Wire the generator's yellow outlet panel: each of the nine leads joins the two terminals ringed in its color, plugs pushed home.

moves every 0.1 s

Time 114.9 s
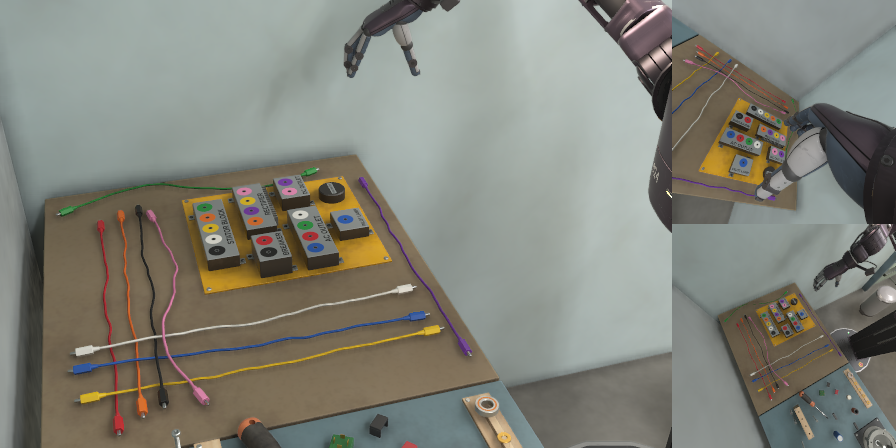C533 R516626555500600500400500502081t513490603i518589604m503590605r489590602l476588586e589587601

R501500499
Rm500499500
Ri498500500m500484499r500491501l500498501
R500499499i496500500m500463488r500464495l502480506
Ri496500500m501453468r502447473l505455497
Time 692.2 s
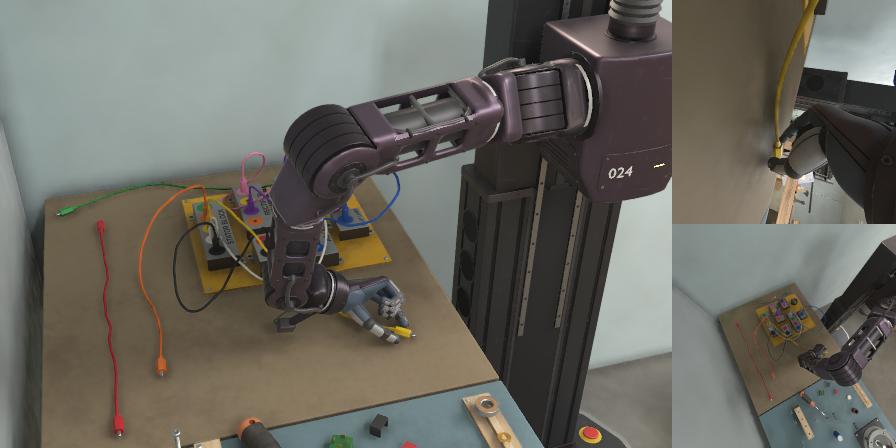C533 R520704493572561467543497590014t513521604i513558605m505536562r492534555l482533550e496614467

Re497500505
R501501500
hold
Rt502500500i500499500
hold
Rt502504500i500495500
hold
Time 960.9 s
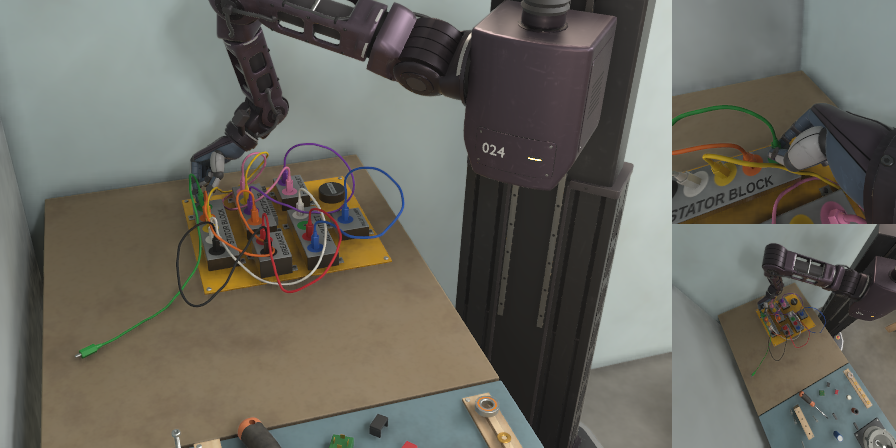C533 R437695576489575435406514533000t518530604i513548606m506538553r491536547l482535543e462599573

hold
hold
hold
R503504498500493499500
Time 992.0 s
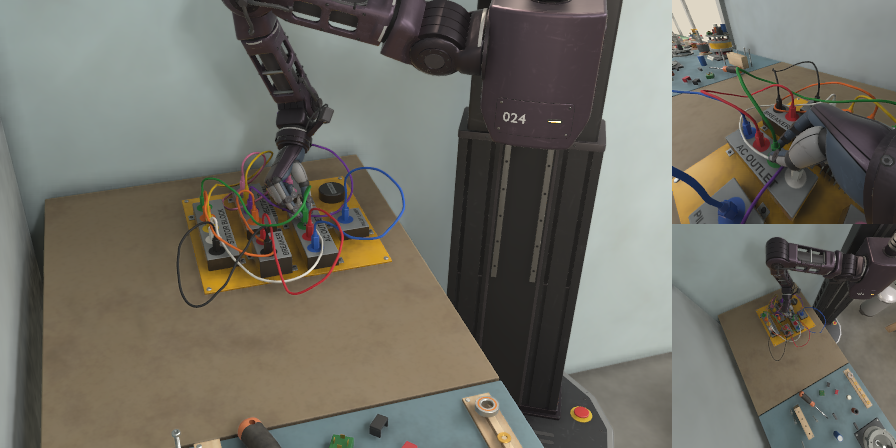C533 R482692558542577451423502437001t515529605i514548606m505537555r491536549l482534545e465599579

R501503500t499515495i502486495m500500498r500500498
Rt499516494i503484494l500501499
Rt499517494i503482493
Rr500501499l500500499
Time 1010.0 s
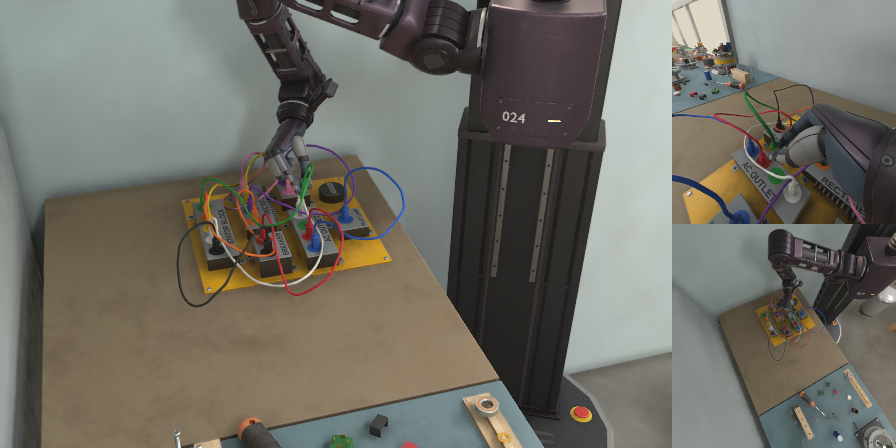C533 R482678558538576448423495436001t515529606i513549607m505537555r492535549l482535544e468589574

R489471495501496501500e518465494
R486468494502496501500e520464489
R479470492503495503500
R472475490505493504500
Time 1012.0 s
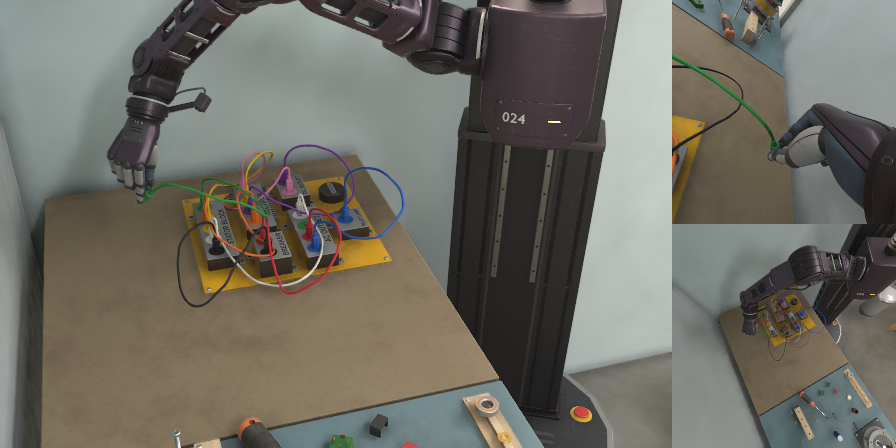C533 R421667532490599504474501404001t516529606i513548607m505537553r491536547l481535543e478581540

R474512481504491518500
R476514482504491518500
R479518485504491518500
R482522486503491518500
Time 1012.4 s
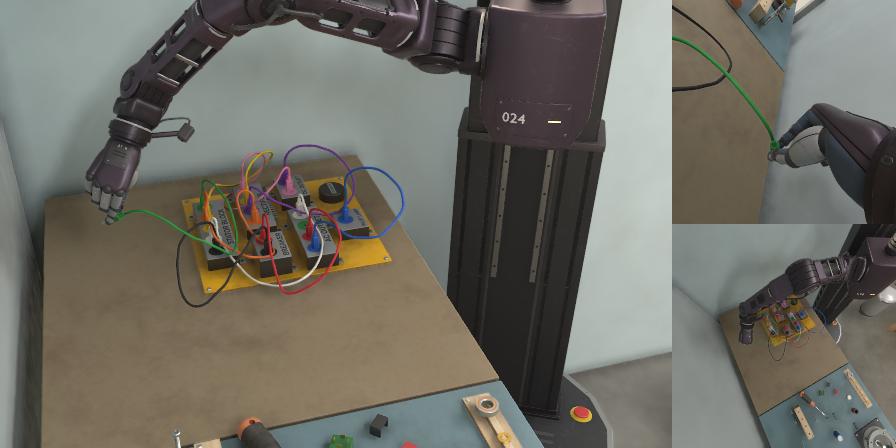C533 R409673524464593507487503401001t516529606i513548607m505537553r491536547l481535543e476588538

R484525488502492519500e494528488
R486525489502492519500e497535480
R486526490502492519500e502547470
R486526490502492519500e508561464
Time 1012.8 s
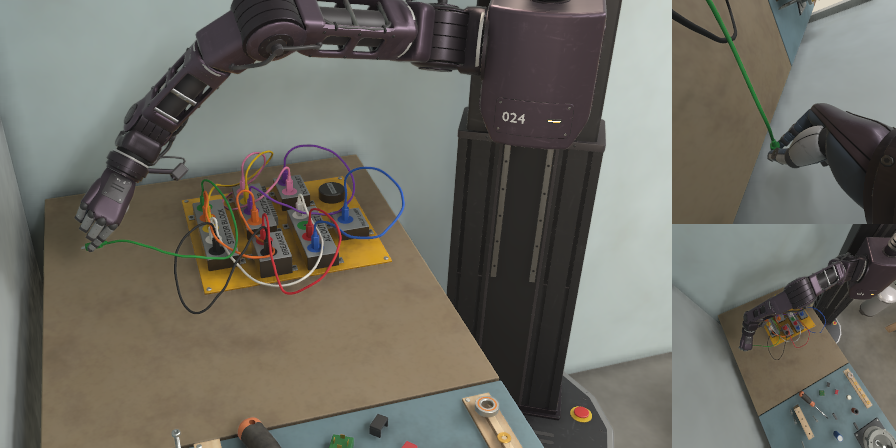C533 R402682520442581505497504400001t516529606i513548607m505537553r491536547l481535543e475601531

R487526490501492517500e514570465
R489526490500492516500
R493524493499494512500e510558490
R496522497499496509500e508548497
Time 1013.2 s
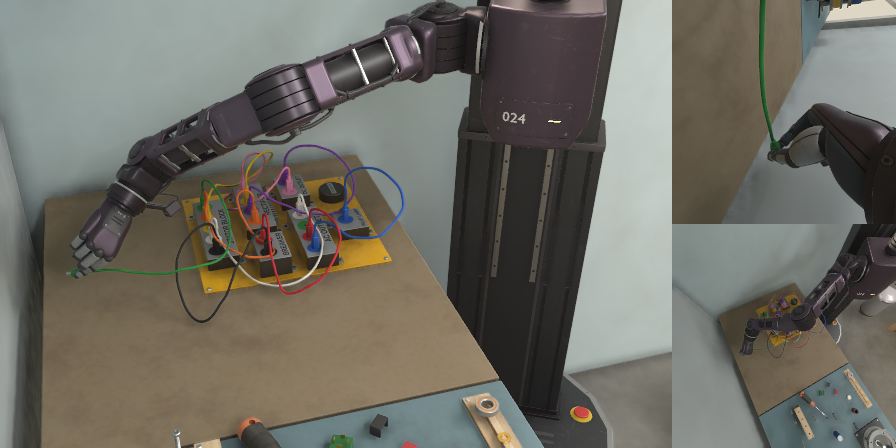C533 R397692516427568499506505400001t516529606i513548607m505537553r491536547l481535543e479625521

R499520499499498506500e505539501
R499519500499498504500t499519493i503482493e504531505
R499517500499499504500t498515495i502487496e503526506
R500515500500499503500t498513496i501488496e502523506
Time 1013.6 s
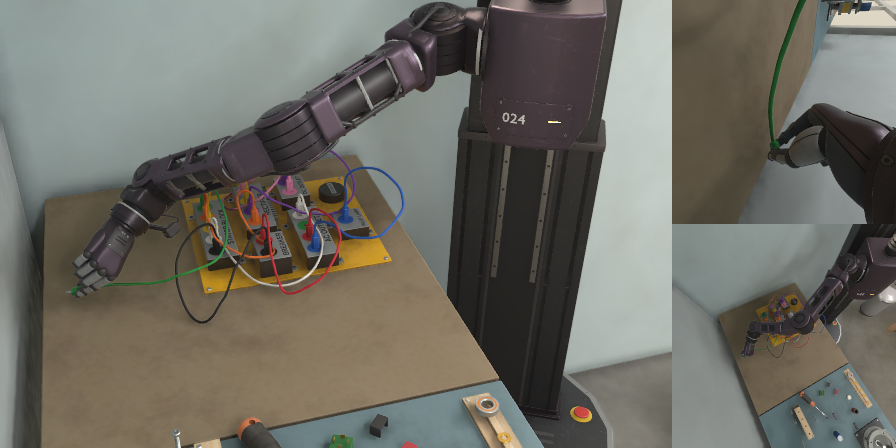C533 R396699515423564496509505400001t516530606i516549607m505537553r491536547l481535543e481638522

R500511500500499502500t499512496i499485495m500500501r500500501e501517506
R501506500l501500501e502513504
R501502501500500501500i502485496
hold
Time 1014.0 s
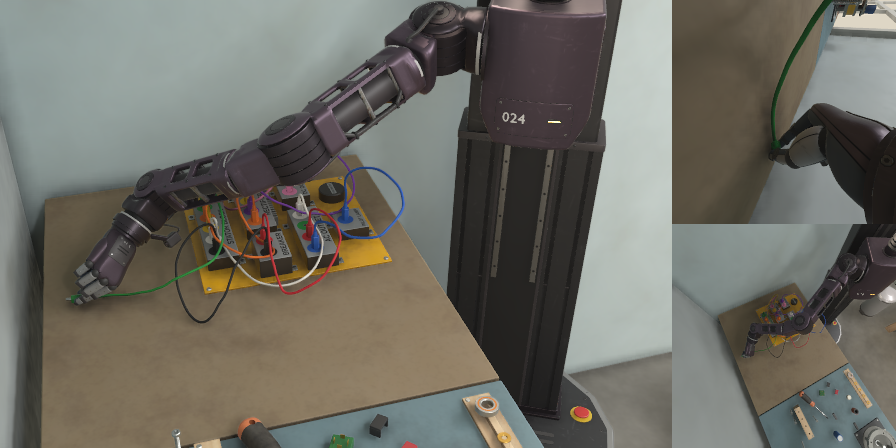C533 R395703515422562496510505401001t516530606i513550607m505537554r491536548l482535544e483643523

hold
hold
Rt500514496i502488497m500500501
hold
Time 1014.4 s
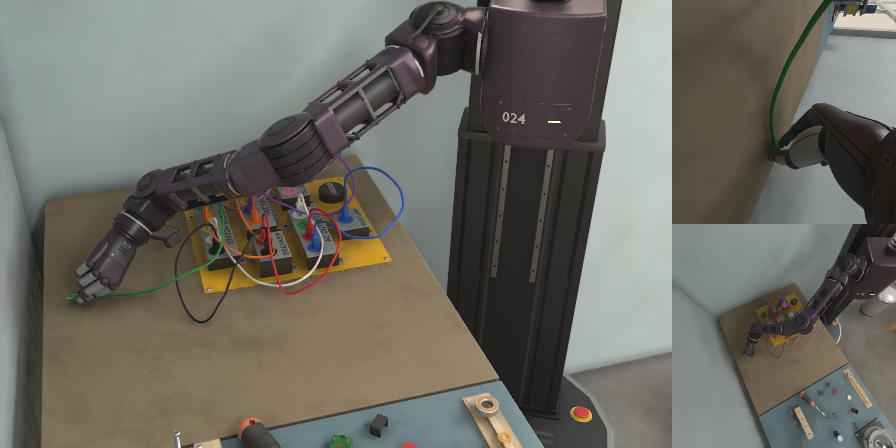C533 R395703515421562496509505401001t516529606i513548607m505537554r491536548l482535544e483644523

R501498501
hold
hold
hold
R502500501
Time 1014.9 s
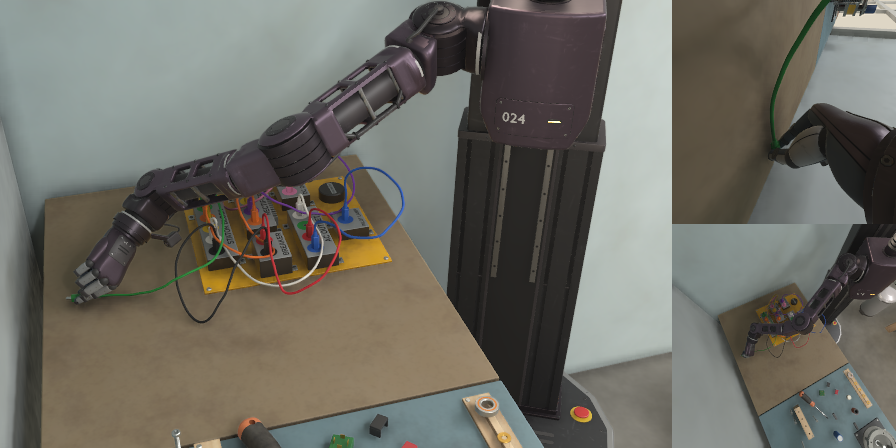C533 R395703515421562496509505401001t516530606i513549607m505537555r491536548l482535544e483643523

R504500501e502506500
R506501502e506508498
R507501502e506509498
R506501502e505508499
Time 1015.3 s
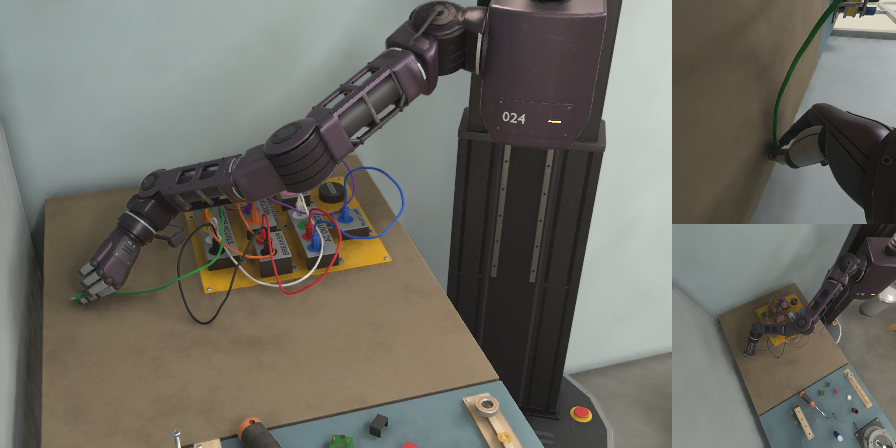C533 R397703516421562496509505401001t516530606i513549607m505537555r491536548l482535544e484646522

R505501501i502485495e503509500
Rt500515496i502484495m500500499
Rt501516495i503482494l500500499
Rt502517494i504480493r500500499
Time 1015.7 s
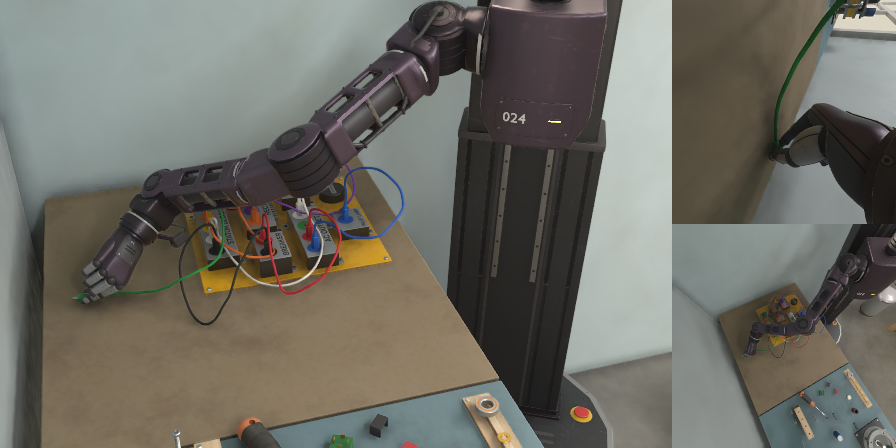C533 R398704516421562496509505401001t515530606i513550607m505537554r491536548l482535544e486647522

Rt502519493i504479492m500500499
Rt502520492i504478491
Rt501510497i502489497
Rt499500500i500501500m500500501
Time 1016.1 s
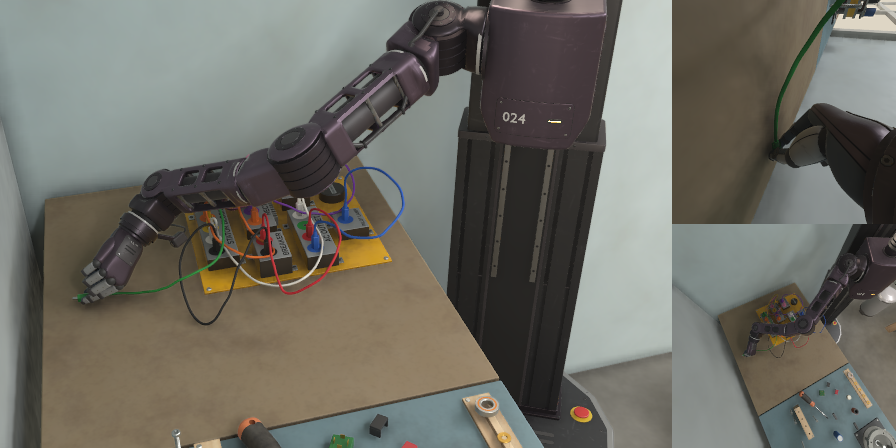C533 R398704516421562496509505401001t515530606i513550607m505538553r491536547l482535543e486647522

Rt500498500i499502500r500500501e501506502
Rt500496500i499504500
Rt500491499i499508499m500500502r500500501l500500501
Rt499488498i500509498m500499503r500499504l501498502
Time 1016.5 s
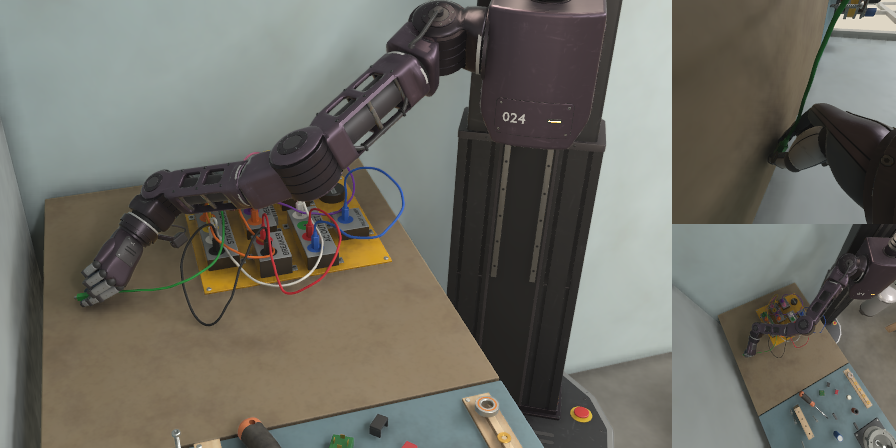C533 R398704516421562496509505401010t515524605i512556607m506537555r491536548l481535544e486649522

Rt498490498i500505498m500500503r500500503l501499504
Rt498498499i500500499m500498504r500499505l500499503
Rt499502500l500500502
Rt499504500m500499503r500499503l500500501
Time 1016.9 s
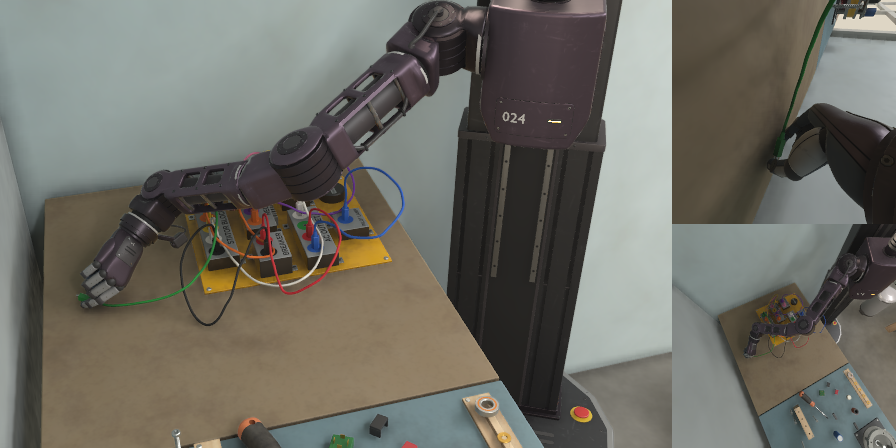C533 R398704516421562496509505401015t513520604i512558605m506535560r491534554l482533547e486649522

Rl500500501
Rt500501500l500500501
Ri500499500m500501501r500500501l500500501
Rl501500501
Rm500501501l501500501e502507502
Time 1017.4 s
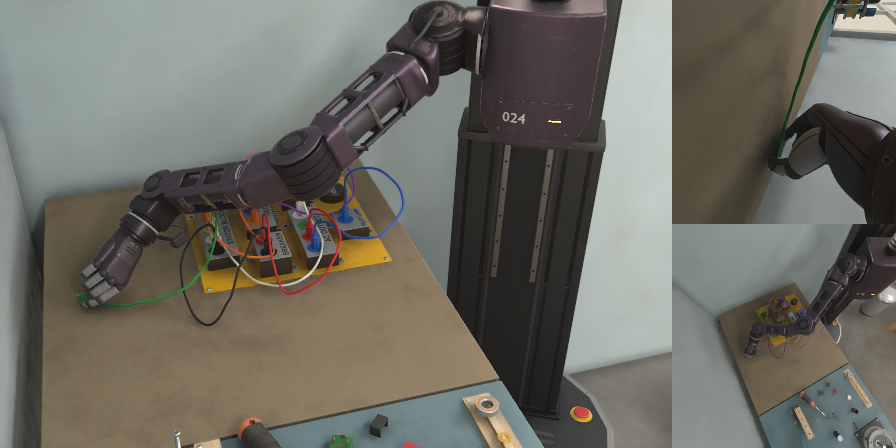C533 R398704516421562496509505401013t513521604i512558605m506536561r491534555l482533549e486649522

Rm500501501
Rl500500501e503509503
hold
Re502508503
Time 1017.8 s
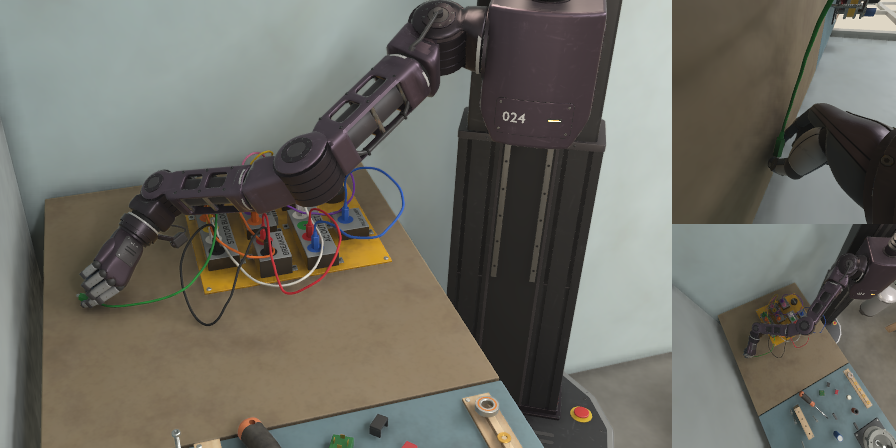C533 R398704516421562496509505401014t513521604i512558605m506537562r491534555l482533549e488651522

hold
R501497501e502507502
R501492501e502505501
R501485501e503503499
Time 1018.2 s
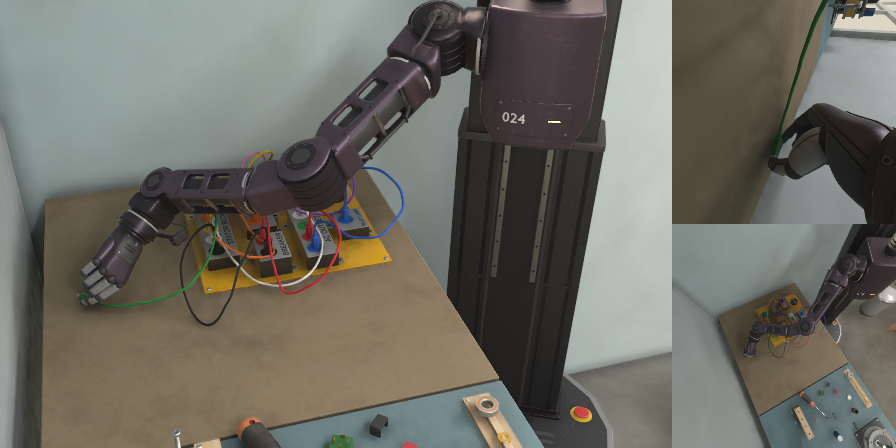C533 R398702516421562496509505401014t513521604i512558605m506537562r491534555l482533550e489654522

R501476500e504501497
R501474500e503499496
R501477500
R501485500
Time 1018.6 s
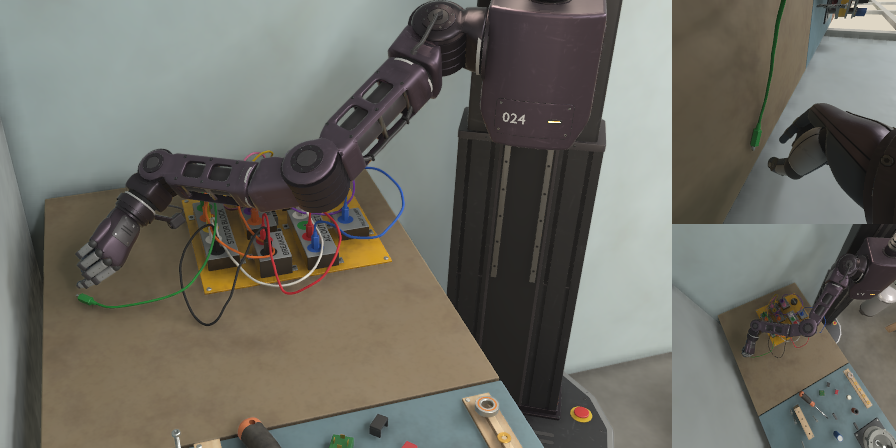C533 R398694516421562496509505401014t513521604i512557605m506537562r491534555l482533550e490653521

hold
hold
R501499501
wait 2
R502499499500503500500
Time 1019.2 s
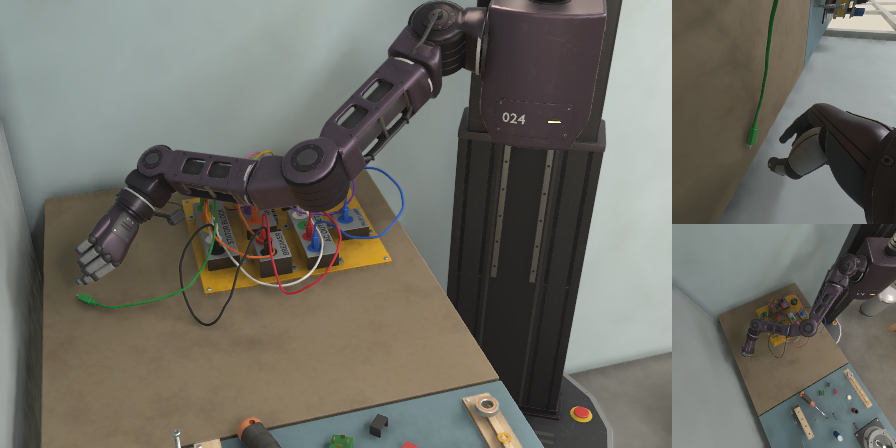C533 R398693516421562496509505401014t513521604i512557605m506537562r491534555l482533550e490653520

R502498498500507500500
R502498497500512499500
R502497496500516499500
R502498495500519499500e513490483
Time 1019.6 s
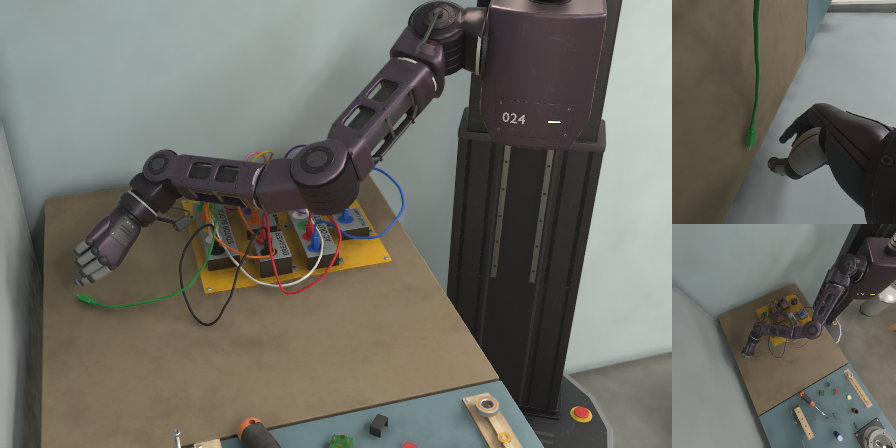C533 R398692515423563509493505400014t513521604i512557605m506537562r491534555l482533550e494652516

R502497496500520499500e513488483
R502498496500520499500e511487485
R502498496500519499500e510488487
R502503496499516499500e507490491
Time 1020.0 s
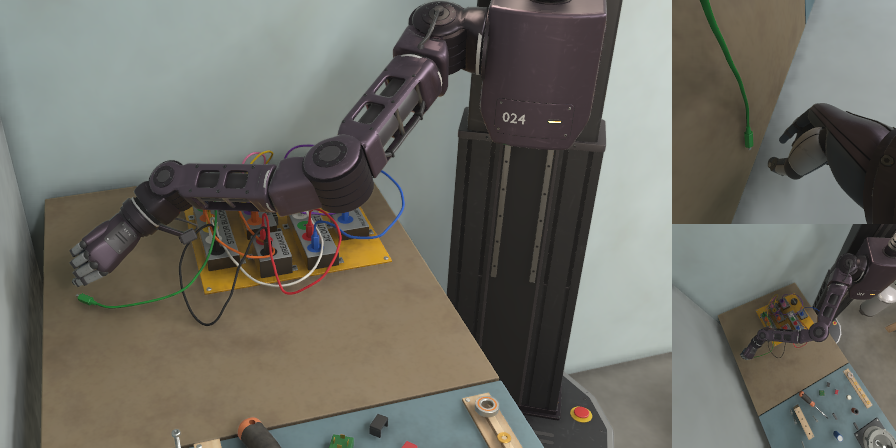C533 R399692514428564528467505406014t513521604i512557605m506537562r491534555l482533550e498647510

R502509497500512500500
R501516498500507500500
R501520500
R501519501
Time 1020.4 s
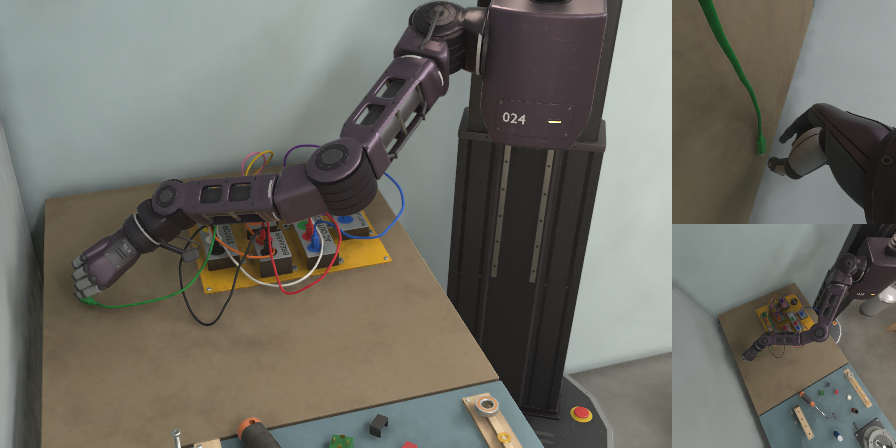C533 R399698514431564534459505409014t513521604i512557605m506537562r491534555l482533550e500648510

R501515501
R501509500
R501505500
R501502501
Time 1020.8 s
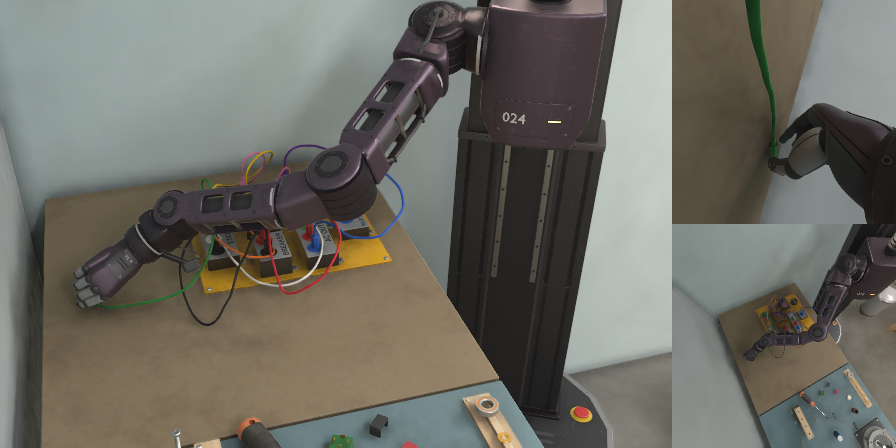C533 R399702514431564534459505409014t513521604i512557605m506537562r491534555l482533550e499651512

hold
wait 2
R501500500t500502500i500497500
Rt500507499i501492498m500500499r500500499l501500499
R501502500t500502500i500497500m499500500r500499500l501500500
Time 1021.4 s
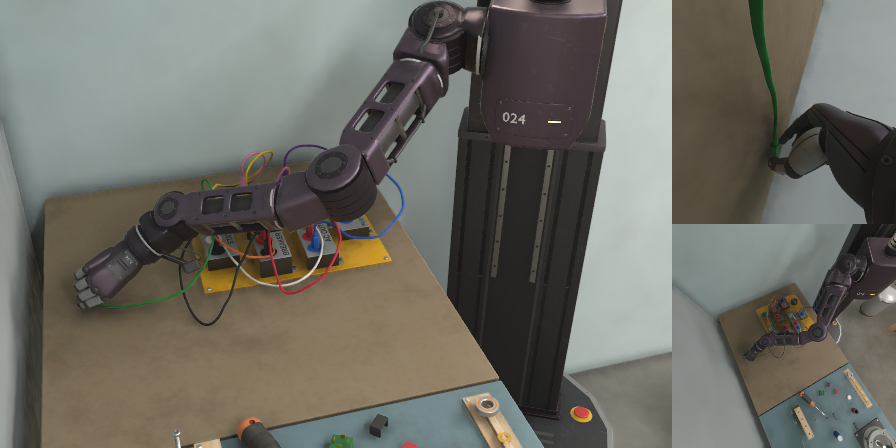C533 R399703514431564534459505409012t513522604i513556605m506537562r491534555l482533550e499652512

R501503500t500499500i500502500l500500501
R502503501t500497501m500500501
R501502501
hold
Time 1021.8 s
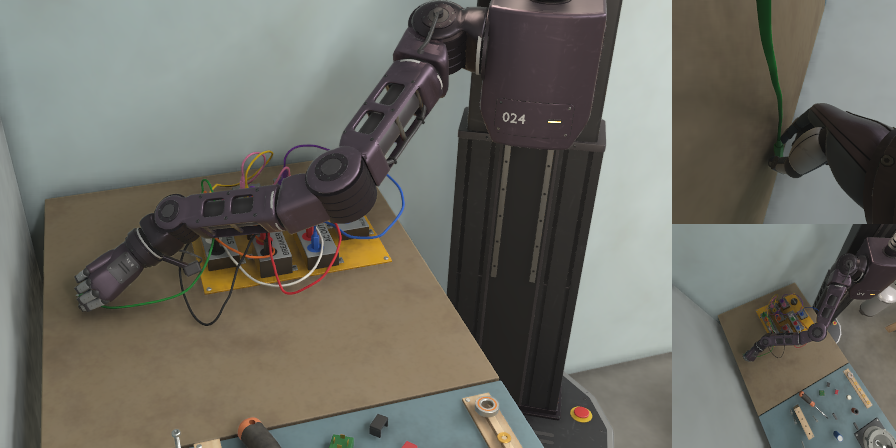C533 R399704514431564534459505409011t512523604i513555605m505537562r491533556l482533550e500653512

hold
Ri500501501
hold
hold
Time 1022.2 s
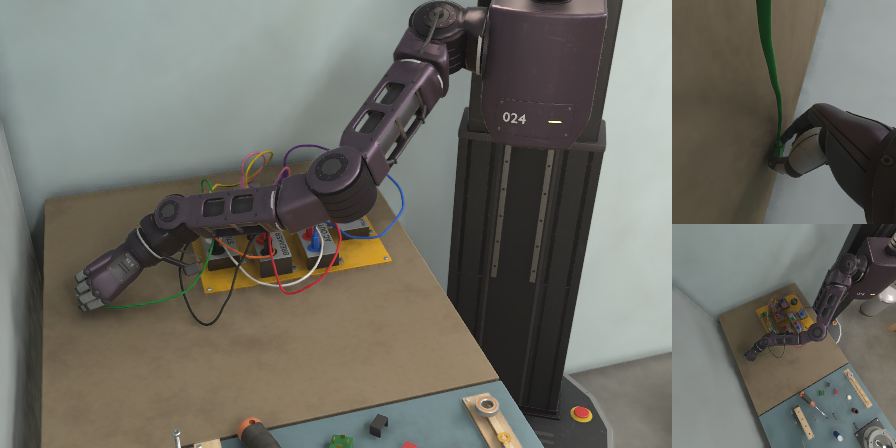C533 R399704514431564534459505409011t512522605i513555605m505537562r491533556l482533550e499653513

R501501500t500506500i500496500
Ri500495500
Rt500506500i501495500
Rt500505500i501493500
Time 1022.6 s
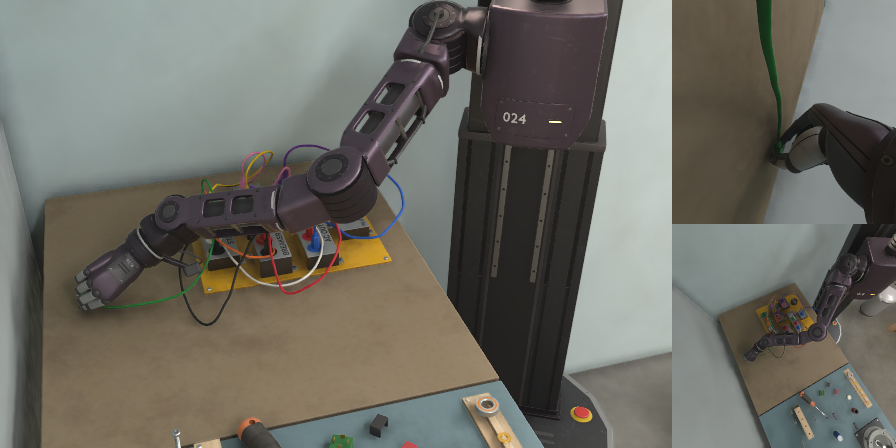C533 R399704514431564534459505409005t513527605i513554606m505537562r491533556l482533550e499653513

Rt500505500i501492500
Rt500506500i501491499
Rt501506498i502490497
Rt502516493i504480492m500500498r500501498l501500498
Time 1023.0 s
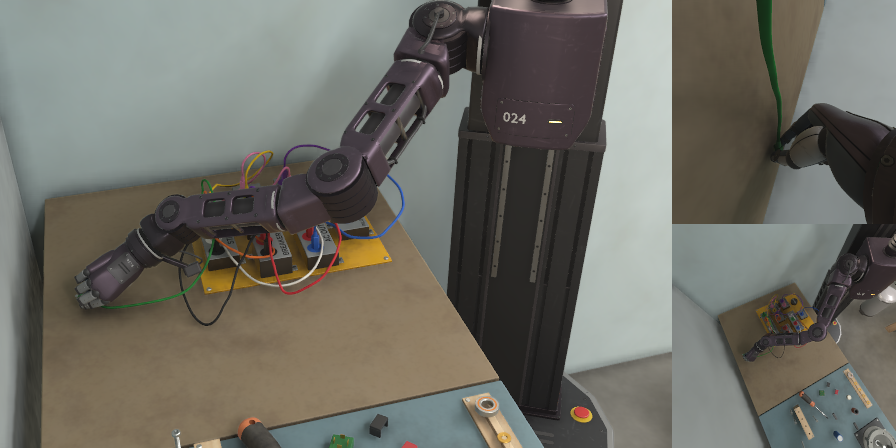C533 R399704513431564534460505409001t512530605i513551607m505537562r491533556l482533550e500653513

Rt504526487i506471485m500500497r500500497
Rt504528486i506467482l501500498
Rm500500497r500500498l500500498
Rr500500498l500500498
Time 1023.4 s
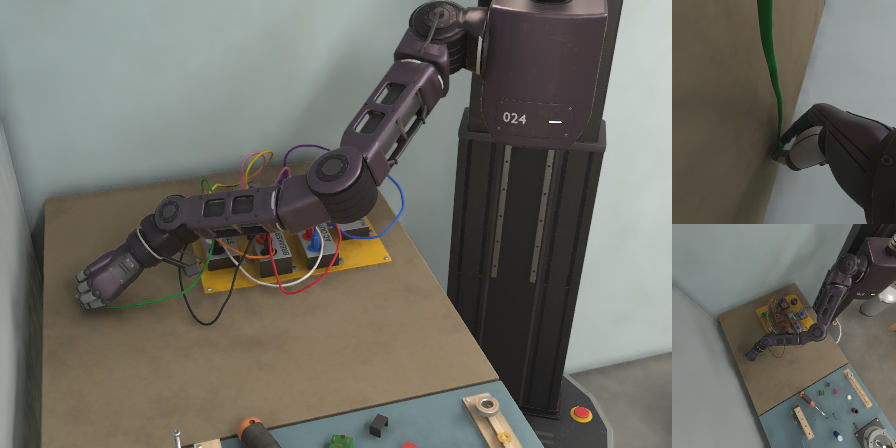C533 R399704513431564534460505409000t512532604i513550606m506537559r492533552l482533547e500653513

Rt505528486m500500497r500500498l500500498
Rt504527487i506469484r500500498l501500498
R501498502
R501495502t504525488i506471485m500500498r500500498l500501498
R501490501m500500498r500501498
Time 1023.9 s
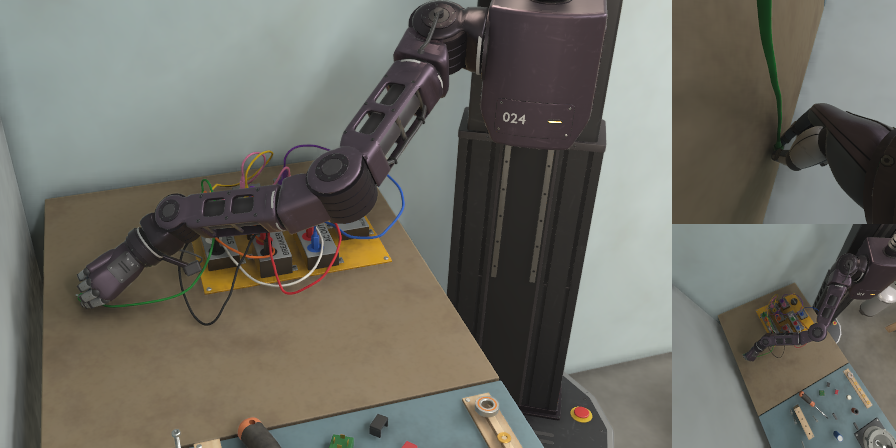C533 R399704514431564534459505409000t512532604i513549606m506537556r492533550l482533545e500653512

R501488500t503518492i504478490m500500498l500500498e498490496
R501490500t502511496i502485495m500500498r500501498l500501498
R501493500t502512496l500501499
Ri502486495m500501498r500501499
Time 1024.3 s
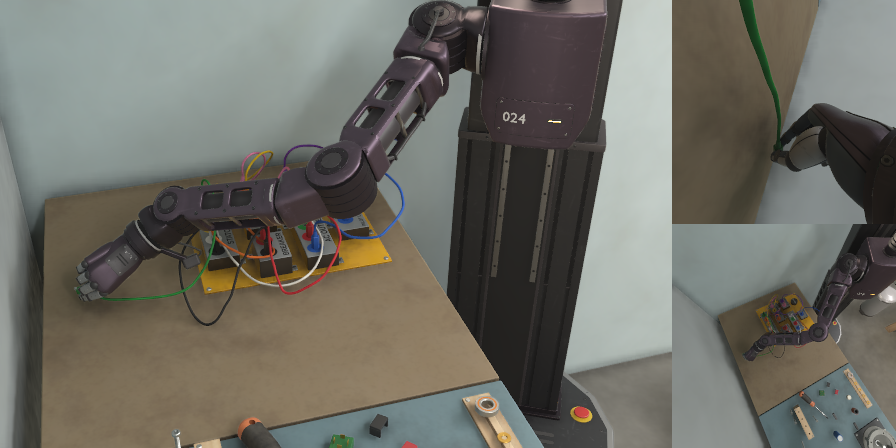C533 R399700514431564534459505409000t513530605i513549606m506537554r492534548l482534543e499650511

Rt502514495
hold
hold
R502496501
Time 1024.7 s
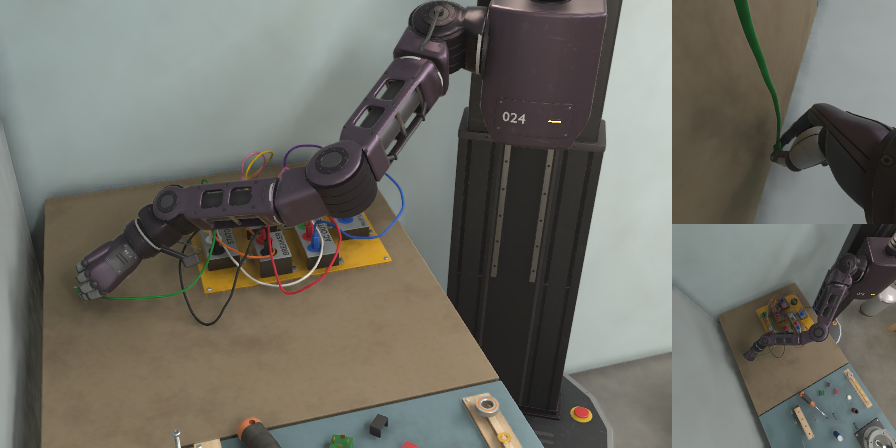C533 R399700514431564534459505409001t513530605i513549606m506538552r492535547l482535543e500649511

R502492502499499499500t502513495i502487495r499501499
R503483503499498497500
R504475505498497495500t502513496i502488496
R507468507497497493500e492471493
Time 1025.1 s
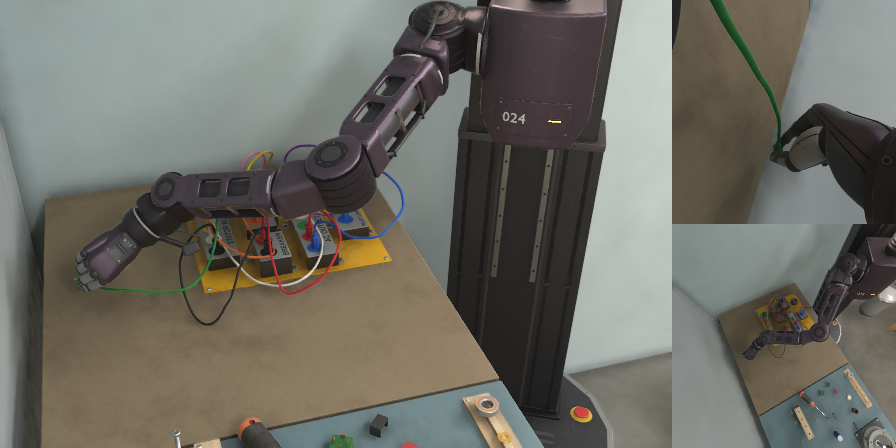C533 R400695514433567532462505408001t513530605i513549606m506538552r491536547l482535543e499646509

R509466510496496490500t501513496e491465494
R511466513495496487500t501513495i502486495
R511467515494496484500t501515495i503484494
R512468517493496482500t501518494i503482493
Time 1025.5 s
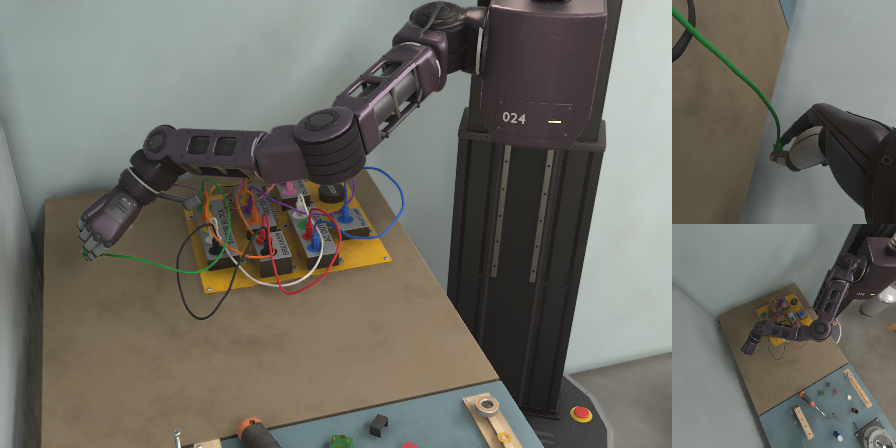C533 R404682518443579524468505406001t513530605i513549606m506538552r491536547l482535543e495632508

R512469518493495481500t502520492i504480491e475458514
R513470518493495481500t502522491i504478490
R513470517494495481500t503524489i505476489
R517472518495495481500e477445527
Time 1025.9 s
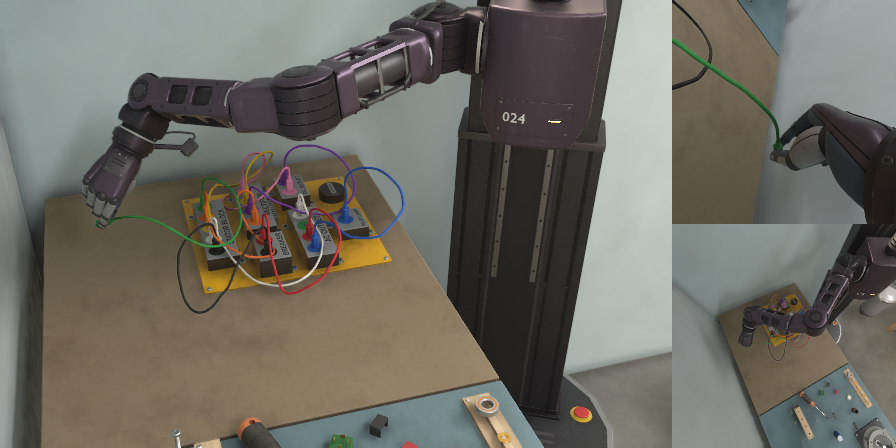C533 R409671524463592513475503403000t513531605i513549606m506538552r491536547l482535543e487618513

R520475519495495481500t502523490e480439531
R526479519494494481500e484444533
R531483521495494481500e488459531
R534486520496494480500e490460534
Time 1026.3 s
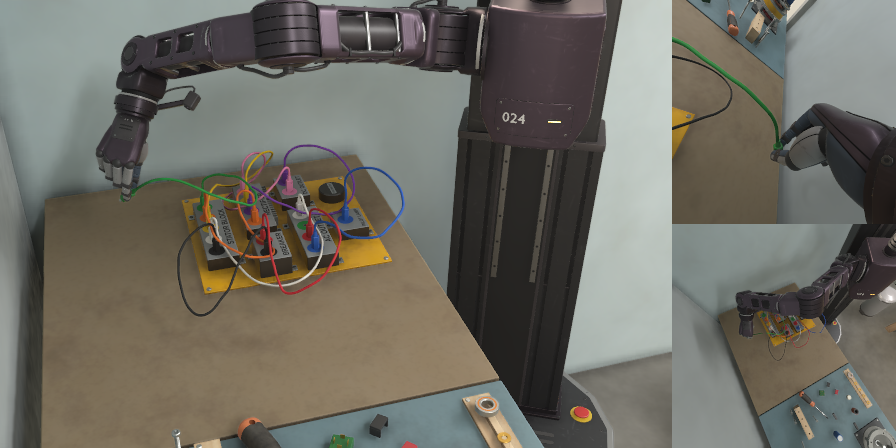C533 R418664531486599504482502402000t513531605i513549606m506538552r491536547l482535543e481597524

R536487520497494480500e492460538
R536487521497494480500e493464540
R536488521498494481500e494469541
R536488521498494481500e495473542
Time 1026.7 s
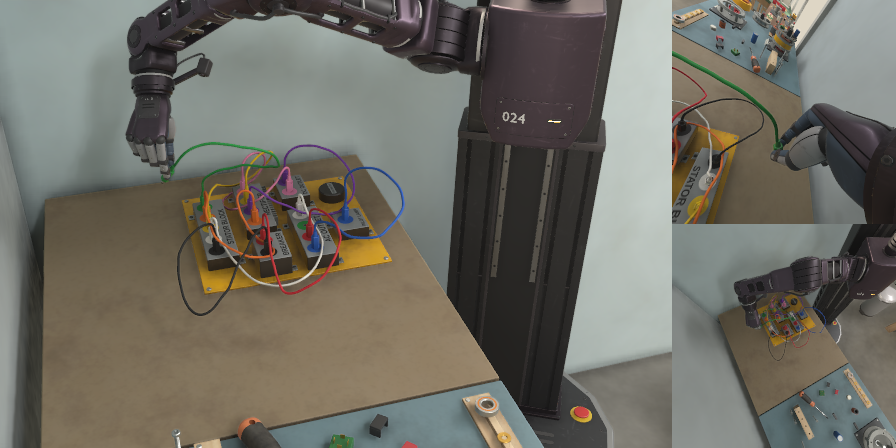C533 R431659538509600500490500401000t513531605i513549606m506538552r491536547l482535543e478582539

R536490520498494481500e496478543
R537492519499494481500e497483541
R538497518500494482500e498488536
R539502516500495483500e498492531
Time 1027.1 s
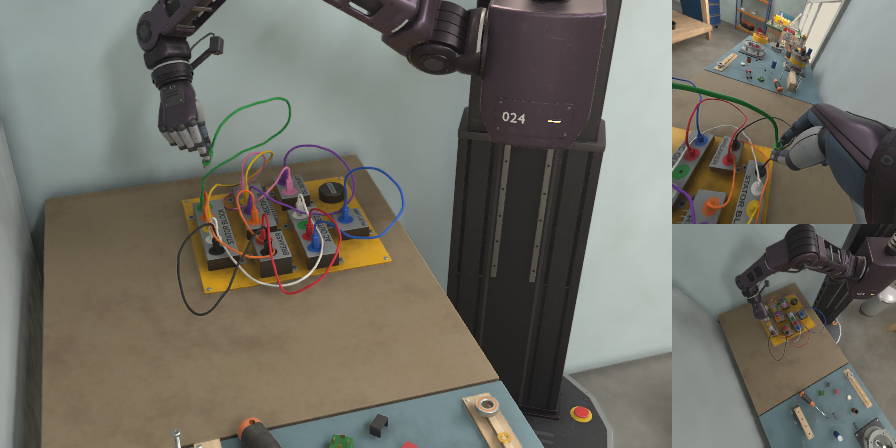C533 R448656547536593499499500400000t513531605i513549606m506538552r491536547l482535543e478574554

R541507514500496484500e497496528
R541511512501496486500e497500518
R540513512501497487500
R538514511501497488500
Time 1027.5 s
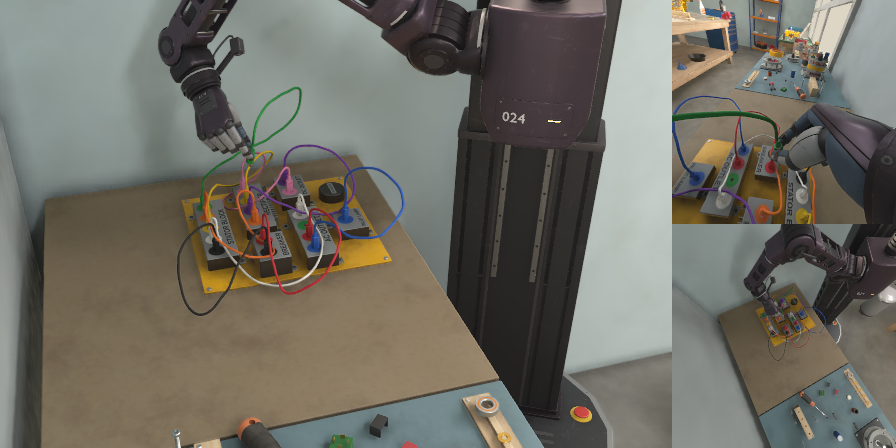C533 R464659552553584502504500400000t513531605i513549606m506538552r491536547l482535543e477573562

R534516509501497489500
R527519507501498492500
R521523505500499495500t501516494i503482493
R517525505t500511496i502488496
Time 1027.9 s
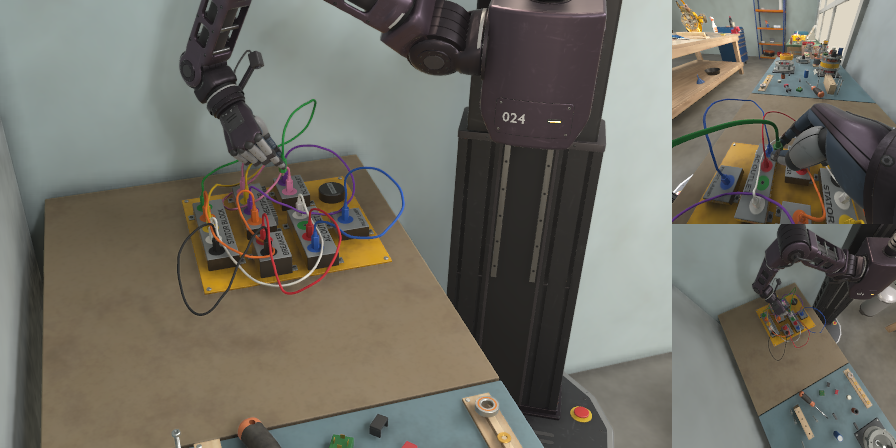C533 R475666555563578504506500400000t513531605i513549606m506538552r491536547l482535543e474578562

R515527504500500499500
R512525503
R510522502501500499500t501512496
R507515501
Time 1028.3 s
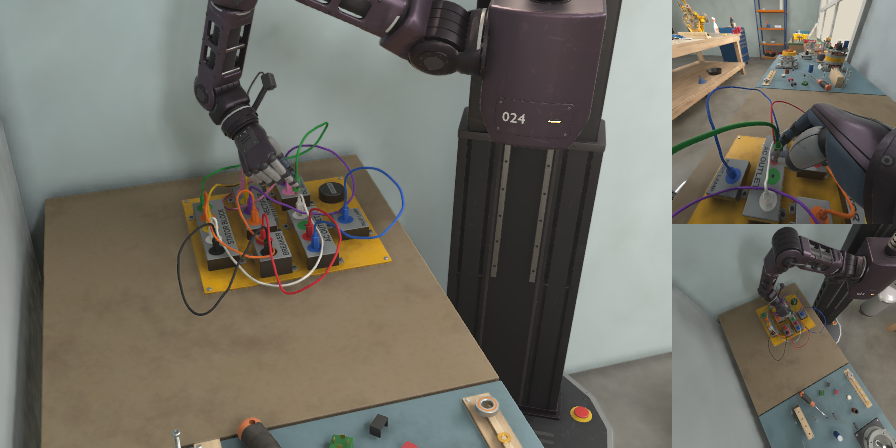C533 R479675556564577503506499400001t513530605i513549606m506538552r491536547l482535543e470584565

R505509500
R503504500
hold
hold
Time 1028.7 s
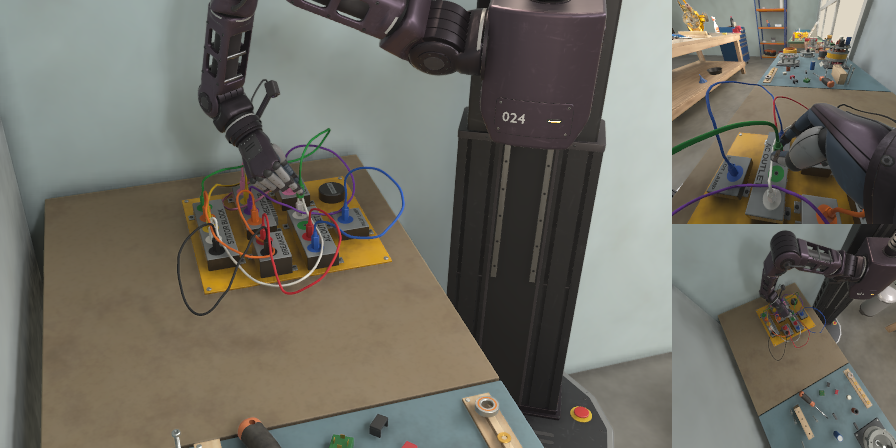C533 R481679557564576504506500400001t513530605i513549606m506538552r491536547l482535543e469586565

hold
hold
hold
R500500499
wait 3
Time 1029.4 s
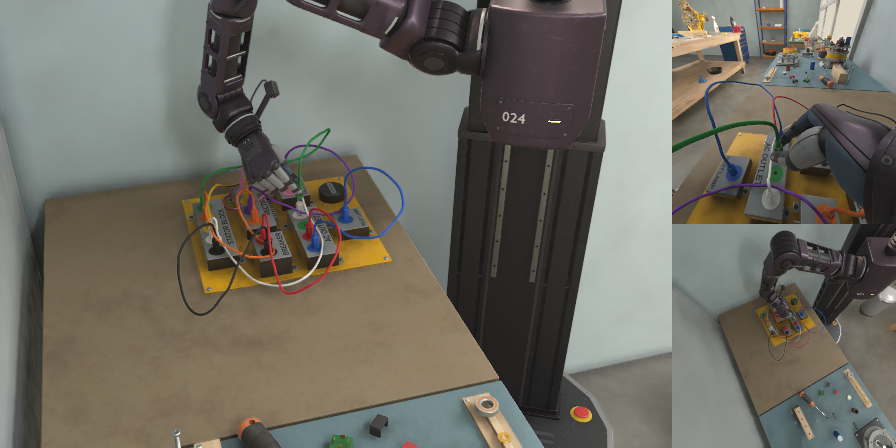C533 R480679557564577504506500400001t513530605i513549606m506538552r491536547l482535543e469586565

R501503499
R501507499
R500513499499500500500
R500516500
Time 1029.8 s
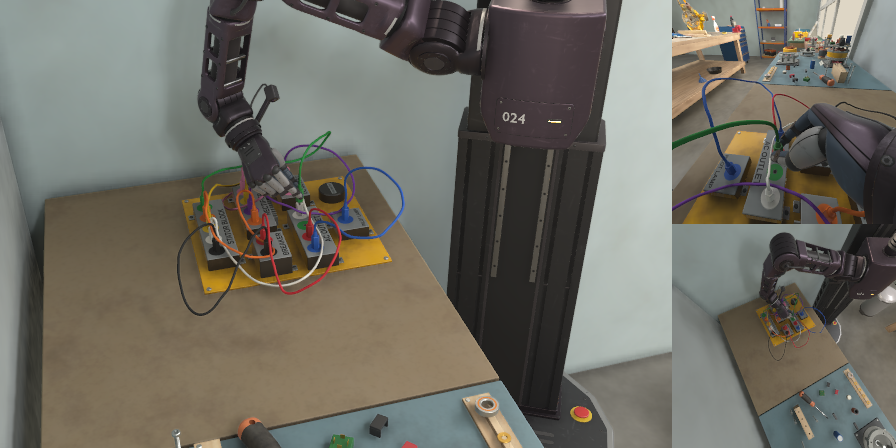C533 R480682556564577504506500400001t513530605i513549606m506538552r491536547l482535543e468588566

R501516500
R502515500
R502513500
R502511500499500500500
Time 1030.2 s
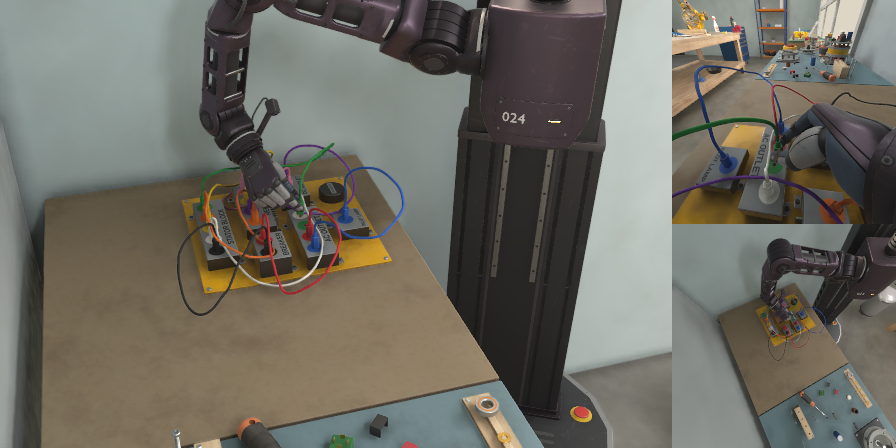C533 R481688556564576503506499400001t513530605i513549606m506538552r491536547l482535543e466593568

R504508500
R505505501
R506502501
hold
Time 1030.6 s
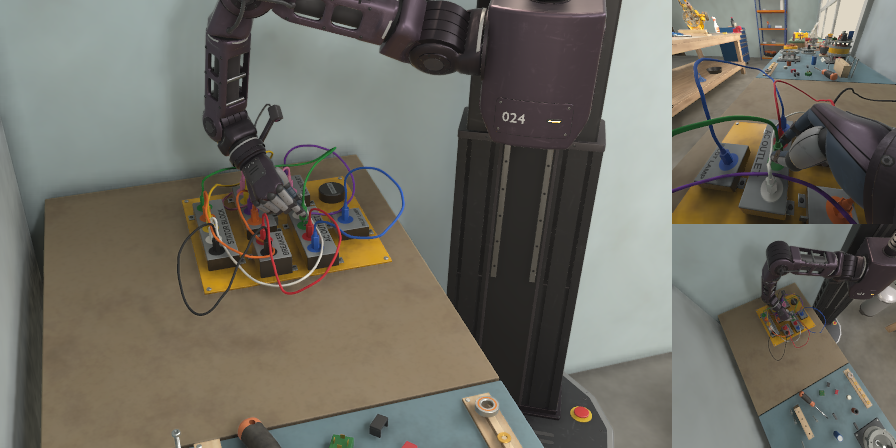C533 R482690557564576503506498400001t513530605i513549606m506538552r491536547l482535543e466596570

R503500500
hold
hold
hold
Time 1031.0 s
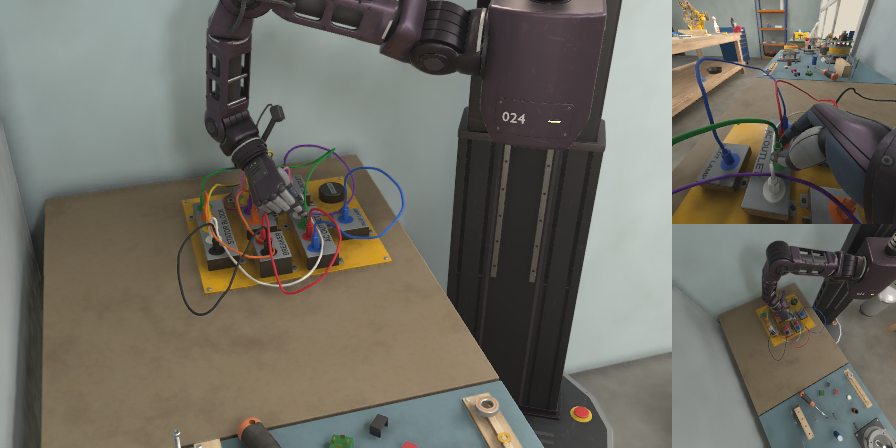C533 R482690557564576503506498400001t513530605i513549606m506538552r491536547l482535543e465596570

hold
R501500500500500501500
R501501500
R501502499
R501503499i502486495
